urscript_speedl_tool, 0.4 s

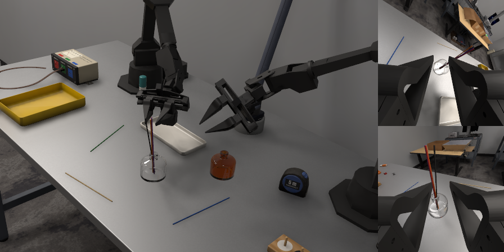R -65 591 1056, -26 26 -93, -96 4 28, 28. L 75 546 970, -80 50 -33, -59 -56 59, 24. Camera 729, 3 49 87, 100 -6 0

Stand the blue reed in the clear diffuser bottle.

speedl(in_tool([0.105, 0.226, -0.078, -0.29, 0.10, 0.12]), a=5) # right
rq_move(3) # right
speedl(in_tool([0.001, -0.074, 0.035, 0.54, -0.04, -1.76]), a=5) # left
rq_move(162) # left
